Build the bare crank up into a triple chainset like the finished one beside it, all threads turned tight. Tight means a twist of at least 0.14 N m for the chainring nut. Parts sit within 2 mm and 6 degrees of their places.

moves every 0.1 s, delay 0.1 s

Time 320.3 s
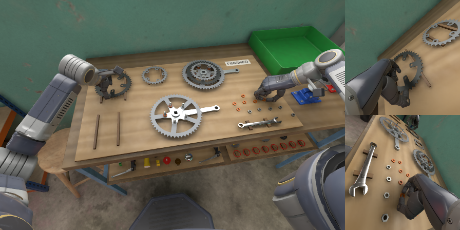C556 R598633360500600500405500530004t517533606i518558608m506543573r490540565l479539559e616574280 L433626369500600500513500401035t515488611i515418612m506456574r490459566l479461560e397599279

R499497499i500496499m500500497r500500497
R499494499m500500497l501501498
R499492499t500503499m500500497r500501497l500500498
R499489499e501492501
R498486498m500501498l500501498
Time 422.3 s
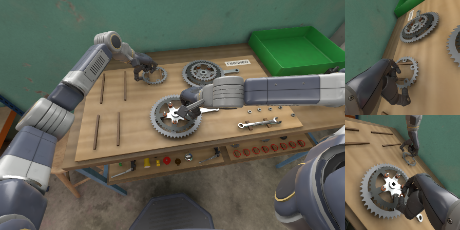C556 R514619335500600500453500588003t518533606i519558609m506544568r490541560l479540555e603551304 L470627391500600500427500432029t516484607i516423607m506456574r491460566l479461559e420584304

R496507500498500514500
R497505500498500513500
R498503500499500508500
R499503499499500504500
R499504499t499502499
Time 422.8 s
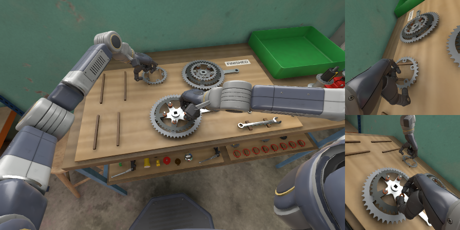C556 R512621335482598497454494589003t518533606i519558609m506544568r490541560l479540555e609559297 L470627391500600500427500432029t516484607i516423607m506456574r491460566l479461559e420584304

R499503499
R499502499
R500502499
R500503499
R500504499e499502501
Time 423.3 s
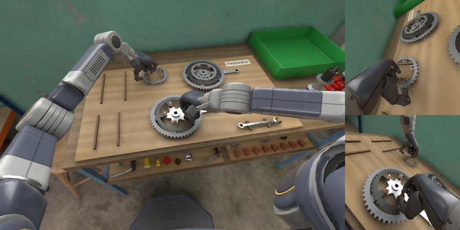C556 R512623335482598497454495589003t518533607i519558609m506544568r490541560l479540555e609561296 L470627391500600500427500432029t516484607i516423607m506456574r491460566l479461559e420584304

R500505499e498500502
R500505499
R499505499
R499504499
R500502499
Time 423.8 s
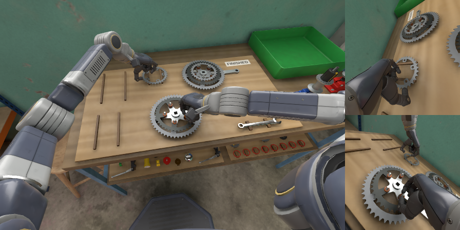C556 R512626335482598497454494589003t518533607i519558609m506544568r490541560l479540555e609562296 L470627391500600500427500432029t516484607i516423607m506456574r491460566l479461559e420584304

hold
hold
hold
Rt500501500i500498499
Rt500500499i500499500
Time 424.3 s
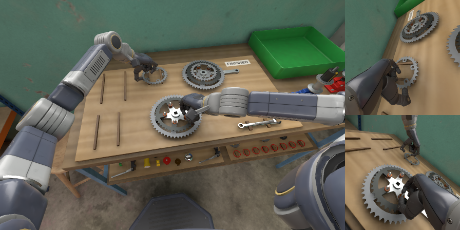C556 R512627335482598497454494589003t518533607i519558609m506544568r490541560l479540555e609563296 L470627391500600500427500432029t516484607i516423607m506456574r491460566l479461559e420584304

Rt500498500i500502500
Rt500497500i500503500
Rt500495500i500506499
Rt500496500i499508499m500500503r500500502l500500502
Rm500500505r500498503l500499504
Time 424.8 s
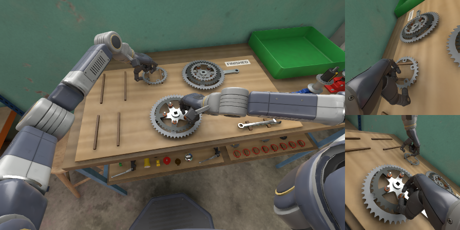C556 R512627335482598497454494589009t518529606i518562608m506544568r490541560l479540555e609563296 L470627391500600500427500432029t516484607i516423607m506456574r491460566l479461559e420584304

Ri499503500m500500505r500498503
Rr500499503
R499498499m500500502l501500501
R499496499r500500502
R500493498r500500502l500500501
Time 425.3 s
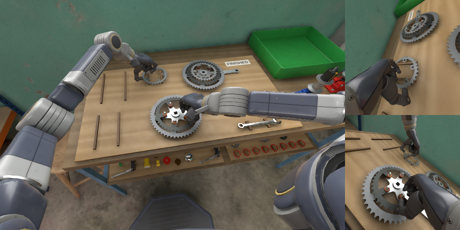C556 R512626335482598497454494589013t518527607i517567608m506543574r490540564l479539559e609563296 L470627391500600500427500432029t516484607i516423607m506456574r491460566l479461559e420584304

R501488499l500500501
R504483500
R513484501500499499500
R525487502501498498500
R537491504501498498500e516469469
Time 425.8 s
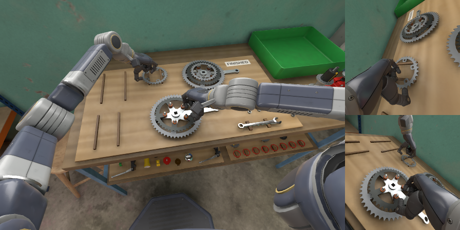C556 R516619336483598497453495588013t518527607i517567608m506543574r490540566l479539560e611556294 L470627391500600499427500432029t516484607i516423607m506456574r491460566l479461559e421584304

R545496506500497498500
R550499507500497498500
R551499508501497497500
R551499508501497497500
R551500507501497497500
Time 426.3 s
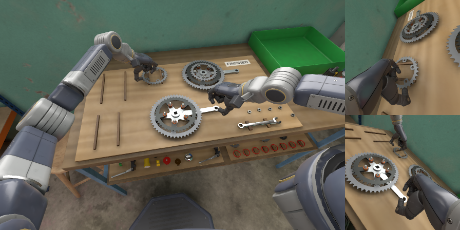C556 R543618340488599497448496586013t518527607i517567608m506543574r490540566l479539560e619541274 L470627391500600500427500432029t516484607i516423607m506456574r491460566l479461559e420584304

R551500506501497497500
R550499506500497497500e507522474
R550499507500497497500e505520479
R550500507501497497500e503519483
R550500507501497497500e502517487
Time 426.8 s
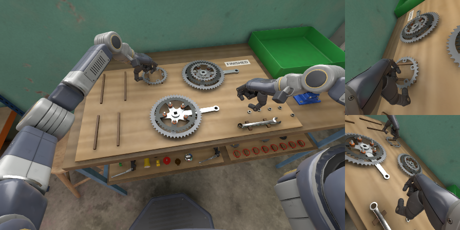C556 R571618344492600498444498583013t518527607i517567608m506543574r490540566l479539560e623550257 L470627391500600500427500432029t516484607i516423607m506456574r491460566l479461559e420584304

R550499507501496497500e501516493
R551500507501496497500e501513498
R551501507501497497500e500511502
R546504506501498497500e500509505
R537511505501498497500
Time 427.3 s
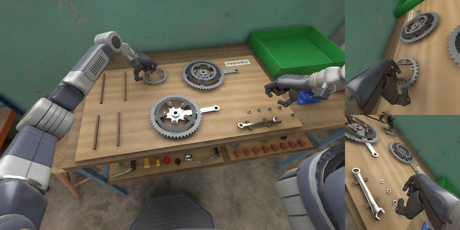C556 R600618348497600499440499580013t518527607i517567608m506543574r490540566l479539560e623557253 L470627391500600500427500432029t516484607i516423607m506456574r491460566l479461559e420584304

R525515503500498498500
R514516501500498498500
R506513500
R501508499
R499504499
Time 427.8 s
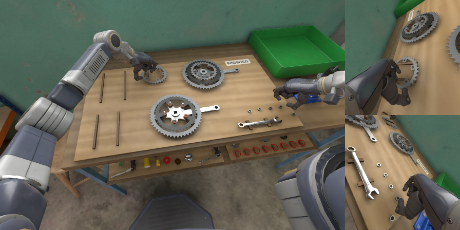C556 R610625349499600500437500578013t518527607i517567608m506543574r490540566l479539560e623563255 L470626391500600500427500432029t516484607i516423607m506456574r491460566l479461559e420583304

hold
hold
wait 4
R499498499
hold
hold
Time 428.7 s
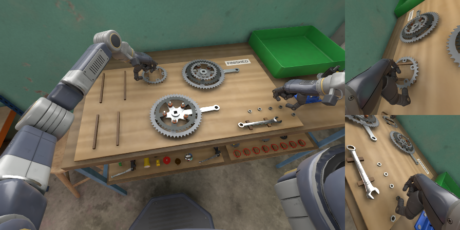C556 R610626350500600500437500578013t518527607i517567608m506543574r490540566l479539560e623564255 L470626391500600499427500432029t516484607i516423607m506456574r491460566l479461559e420583304

hold
L499503498t500499500i500501500
L499508498501501500500t500495499i501505499m500500499r500500499l500500499
L499510498t500498500i500501500m500501500r499500500l500501500
L499510498t501494499i501506499m500500499r500500499l500500499
L500508499t500501500i500499500m500500501r500500501l500500501
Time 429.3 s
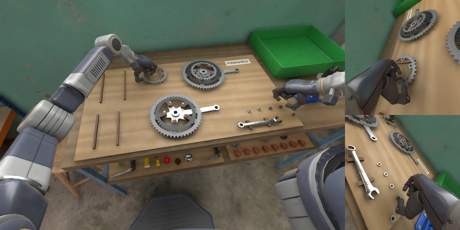C556 R610626350500600500437500578013t518527607i517567608m506543574r490540566l479539560e623564255 L470630391500600500426500433024t516481606i516426607m506456574r490460565l479461559e420585304

L500505499t500501500i500499500
L499502499
L499501499t500501500
hold
hold
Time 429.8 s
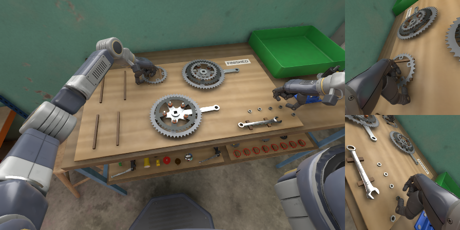C556 R610626350500600500437500578013t518527607i517567608m506543574r490540566l479539560e623564255 L470632391500600500426500433025t516481606i517425607m506456574r490460566l479461560e421586303

hold
Lt500495500i500504501
hold
Li500505500
Li501505500
Li501505500
Lt501498500i501505500
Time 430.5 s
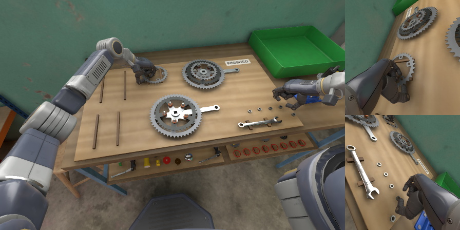C556 R610626350500600500437500578013t518527607i517567608m506543574r490540566l479539560e623564255 L470632391500600500426500433018t516477606i517431608m506456574r490460566l479461560e421586303

Lt501497500i501505500
Lt501496500i500505500
Lt500499500i500501500
Lt500497498i500504497m500500499r500500499l500500499
Lt500493497i501508495m500500497r500500497l500500497
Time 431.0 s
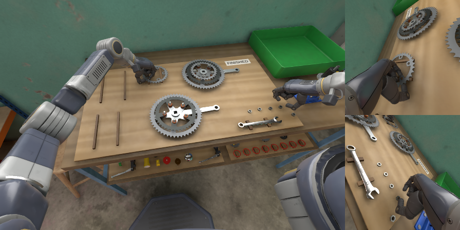C556 R610626350500600500437500578013t518527607i517567608m506543574r490540566l479539560e623564255 L470632391500600500426500433014t517474607i518435609m506456574r490460566l479461560e421586303

Ll501500497
L499498498t500496499i501507497m500500497r500500497
L498496498t500495498i501508496m500500497r500500497l501499497
L498495498t500497499i501507497m500500497
L499494499t500498499i501506497m500500497r500500497
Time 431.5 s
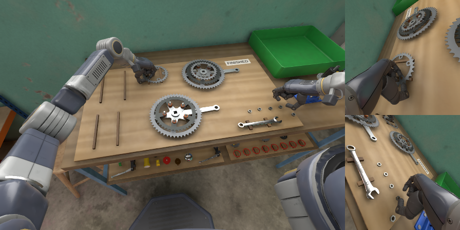C556 R610626349500600500437500578013t518527607i517567608m506543574r490540566l479539560e623564255 L470632391500600500426500433011t517472606i517435608m506456570r491460562l479460556e421586303

L499492499t500497499i501508497m500500497r500500497l500500498
L499491499t500496498i502509496m500500497l500500498
L499489499t500497499i501508497m500500497r500499497l500500498
L499487499500501499500t500501499i501503498m500500497l500499498
L500485496500502499500l500499499
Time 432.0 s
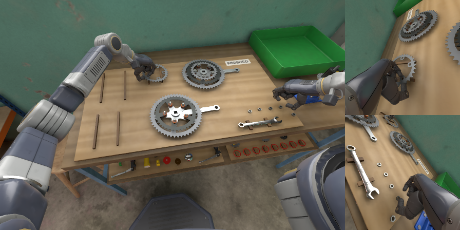C556 R610626350500600500437500578013t518527607i517567608m506543574r490540566l479539560e623564255 L470627391500600500426500433011t517472606i518436608m506456565r491460558l479460553e420585304

L502483491500504500500m500499500r499498500l500499500
L505483484500506500500m500500502r499499501l500500501
L508487477500507500500t500498500i500504499m500500503r499500502l500501502
L510492472500508500500r500500502e488505492
L511496469500509500500m500500502r500500502l500501502
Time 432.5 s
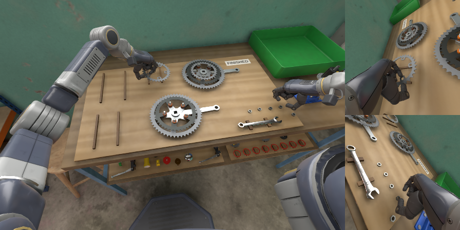C556 R610626350500600500437500578013t518527607i517567608m506543574r490540566l479539560e623564255 L473620383500600500420500440011t517472606i518436608m506456566r490459559l478460553e417584303

L512498467500509500500m500500502r500500502
L513499467500509499500
L512500467499510499500l501500501
L512500467499510500500m500500501r500500501
L513499467500509500500e494506493
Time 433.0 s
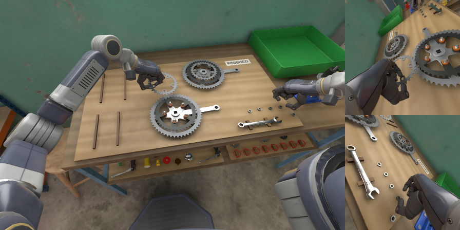C556 R610626350500600500437500578013t518527607i517567608m506543574r490540566l479539560e623564255 L479619366500600500410500456011t517472606i518436608m506456568r490459561l478460555e412590297

L513499467500509500500
L513499467500509500500
L513500467500509500500
L512500469499509500500
L511500472499508499500
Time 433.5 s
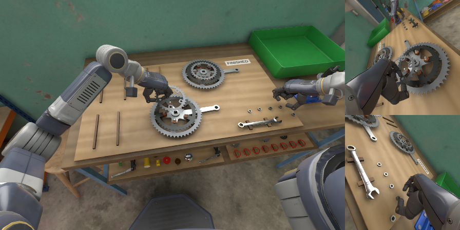C556 R610626350500600500437500578013t518527607i517567608m506543574r490540566l479539560e623564255 L487619348500600501404500472011t517472606i518436608m506456569r490459561l479460556e409595293

L509500477500506499500
L506500483500505500500
L504501489e499499500
L502501493500502500500
L500500496
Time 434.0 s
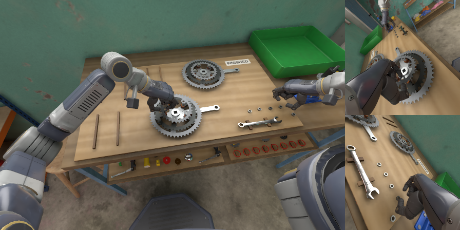C556 R610626350500600500437500578013t518527607i517567608m506543574r490540566l479539560e623564255 L491620338500600500402500481011t517472606i518436608m506456569r490459561l479460556e409597291

L500500498
hold
Lt500499500i501505497
hold
hold
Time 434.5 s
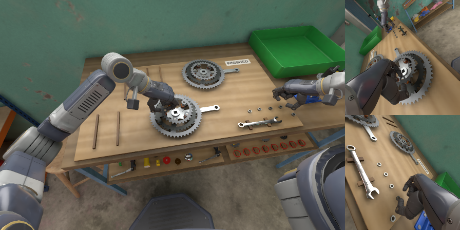C556 R610626350500600500437500578013t518527607i517567608m506543574r490540566l479539560e623564255 L491620338500600500402500482011t517472606i518436608m506456569r490459561l479460556e409597291

hold
hold
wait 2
L498499499497500498500
L498500500495500497500
L498500500494500496500
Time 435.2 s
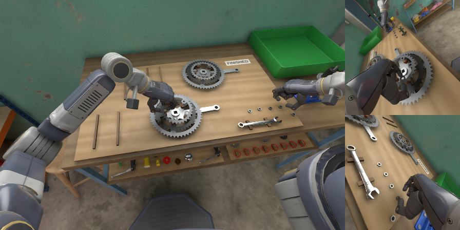C556 R610626350500600500437500578013t518527607i517567608m506543574r490540566l479539560e623564255 L491620338501600498402501482011t517472607i518436608m506456569r490459561l479460556e409597291

L498500500493501496500
L498499500494501497500
L498499500496500498500
hold
hold
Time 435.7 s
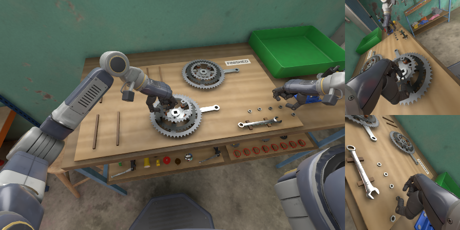C556 R610626350500600500437500578013t518527607i517567608m506543574r490540566l479539560e623564255 L491620338506599487402504482011t517472607i518436608m506456569r490459561l479460556e410598292

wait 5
L499500498
L500501498
L500503499
L499504499
L499504499
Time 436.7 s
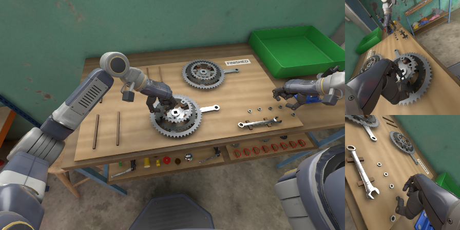C556 R610626350500600500437500578013t518527607i517567608m506543574r490540566l479539560e623564255 L491621338507599487402504482011t517472607i518436608m506456569r490459561l479460556e411598291

L499503499
L499503499
L499503499
L499504499
L499504499
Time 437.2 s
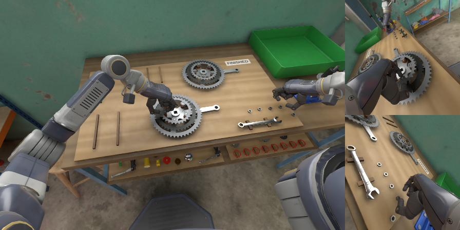C556 R610626350500600500437500578013t518527607i517567608m506543574r490540566l479539560e623564255 L491623338507599487402504482011t517472607i518436608m506456569r490459561l479460556e411599290

L500504499
hold
L499501498
L499501499
hold
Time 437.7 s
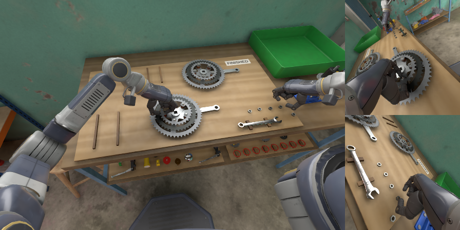C556 R610626350500600500437500578013t518527607i517567608m506543574r490540566l479539560e623564255 L491625338507599487402504482011t517472607i518436608m506456569r490459561l479460556e411600290

hold
hold
Li500503499
Lt501500500i500501500
Lt500502500i500498500
Lt500503500i500497500
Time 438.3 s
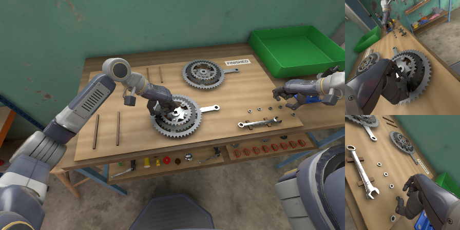C556 R610626350500600500437500578013t518527607i517567608m506543574r490540566l479539560e623564255 L491626338507599487402504482011t517472607i518436608m506456569r490459561l479460556e411600290

Lt499505501i499495500
Lt499504500i499494500m500500501r500500501l500500501
Lm500500503r500500502l500500502
Lt500500499m500500504l500501502
R499499499500502500500 L499499498r500500502l500501502
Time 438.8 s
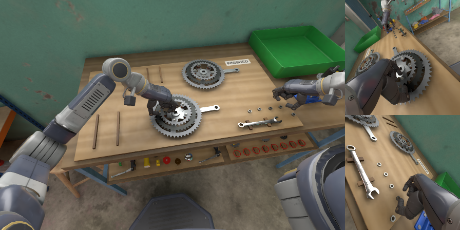C556 R610626350500600500437500578013t518527607i517567608m506543574r490540566l479539560e623564255 L491626338507599487402504482019t517477607i517430608m506456570r490459562l479460556e411600290

R499499499501504500500 L499498498m500500502r500500502l500500502
R500499498501507500500 L499496499
R500499498500511500500 L499493499r500501501
R500499498500515500500 L500489499501499500500m500500501r500501501l501500501
R500499498500517500500e501485493 L499484499501498501500
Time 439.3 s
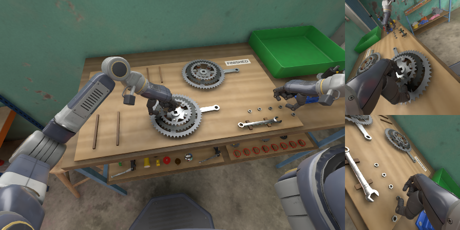C556 R610626350500600500446500584013t518527607i517567608m506543574r490540566l479539560e623563253 L490624338507599487402504482019t517477606i517429608m506456574r490459565l478461559e411600290

R501499498500518500500 L496478498501494501500e493490504
R500499498500519500500 L491473497502491501500
R500498498500519499500 L481473496503488501500
R500499497500519500500 L469478494502485501500
R500499498500519500500 L460485493502483502500
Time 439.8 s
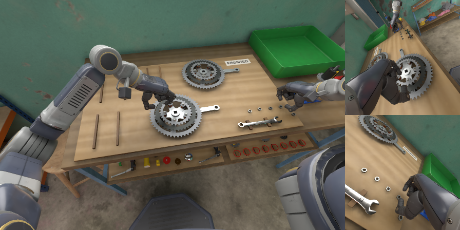C556 R611626349500600500478500598013t518527607i517567608m506543574r490540566l479539560e623552250 L486612337506599491405503469019t517477606i517429608m506456574r490460566l479461560e406596290

R500499498500519500500 L456493493503483503500
R500499498500519500500 L456498493502484503500e478505471
R500499498500519500500e495478512 L456500493502484503500e480504470
R500499499500518500500 L459500493502485503500
R500499498500516500500 L464500493501487503500
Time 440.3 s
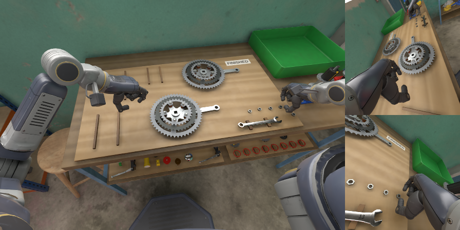C556 R612626348500600500514500599013t518527607i517567608m506543574r490540566l479539560e621538254 L463608335504600498420502440019t517477606i517429608m506456574r490460566l479461560e394599275

R501499499501513500500 L471500495501490502500
R500499499501509500500 L479500496501492502500
R500499499500506500500 L486499497500495501500
R500499499500504500500 L492499498500497501500
R499499499500502500500 L496500498
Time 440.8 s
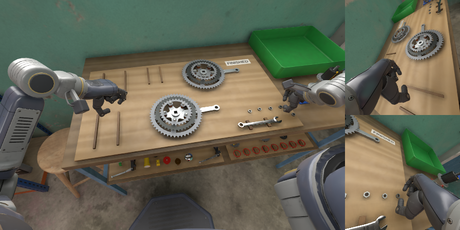C555 R612626348500600500535500594013t518527607i517567608m506543574r490540566l479539560e621538256 L449608333501600500432500427019t517477606i517429608m506456574r490460566l479461560e390601266

L498500499
hold
hold
hold
R498505502
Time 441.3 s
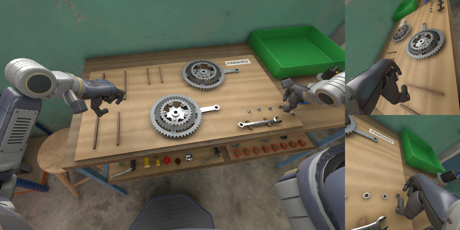C556 R612626348500600500536500593013t518527607i517567608m506543574r490540566l479539560e621538256 L448608333500600500433500426019t517477606i517429608m506456574r490460566l479461560e390601265

R496510504
R496510502
R498508500
R500506499
R500504498
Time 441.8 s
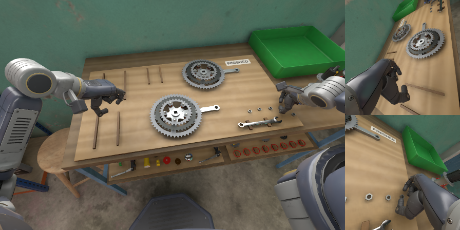C556 R611631349500600500536500593013t518527607i517567608m506543574r490540566l479539560e622542258 L448608333500600500433500426019t517477606i517429608m506456574r490460566l479461560e390601265

R500502499
hold
hold
hold
Rt500505500i501495500
hold
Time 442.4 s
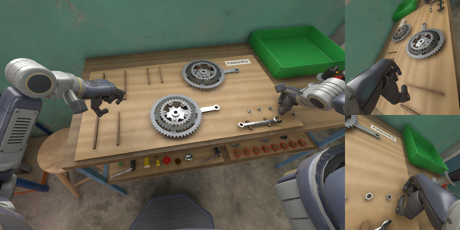C556 R611632350500600500536500593013t518527607i517567608m506543574r490540566l479539560e622544258 L448608333500600500433500426019t517477606i517429608m506456574r490460566l479461560e390601265

Ri501495500
Rt500502500i500495500
Ri500495500
Rt500501500i500495500
Rt500503500i501495500
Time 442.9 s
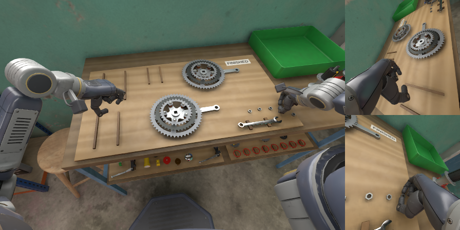C556 R611632350500600500536500593003t518533607i518558608m506543574r490540566l479539560e622544258 L448608333500600500433500426019t517477606i517429608m506456574r490460566l479461560e390601265

Rt500504500i501495500
Rt500501499i500498499
Rt500503497i500496496m500500498r500501498l500500498
Rt501505496i501495495m500500497r500500497l501500497
Ri501494496m500500497
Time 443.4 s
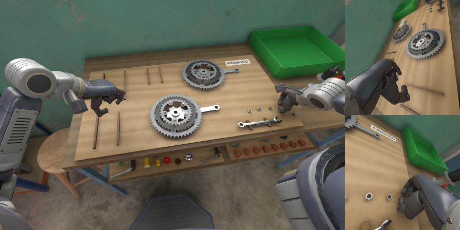C556 R611632350500600500536500593002t518533607i518557608m506543573r490540565l479539559e622544258 L448608333500600500433500426019t517477606i517429608m506456574r490460566l479461560e390601265

R499498499t500505498i501494497m500500497r500500497l501501497
R499496499t500503499i501495498m500500497r500500497
R500494499m500500497l500500498
R500492499m500500497r500501498l500500498
R499489499500499500500l500501498
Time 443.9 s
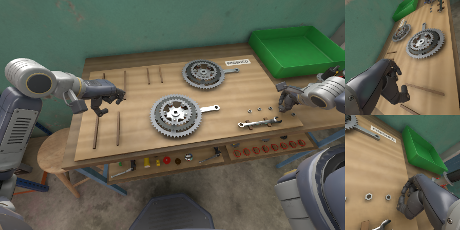C556 R611630349500600500536500593002t518533607i519557608m507544568r490540561l479540555e622543258 L448608333500600500433500426019t517477606i517429608m506456574r490460566l479461560e390601265

R498485499500497500500
R494480498500494500500
R487475498500491500500e499494490
R475476497500488500500e501501489
R461482495500485500500e501501494
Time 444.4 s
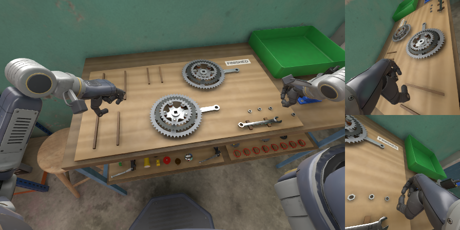C556 R607620349500600500526500597002t518533607i519557608m507543567r490541560l479541554e621538255 L448608333500600500433500426019t517477606i517429608m506456574r490460566l479461560e390601265

R451489494500484500500e501503502
R447495494500483500500e501503508 L499500499
R446498494500483501500e500502514
R446499494500483501500e499501519
R446500494500483500500e498502524
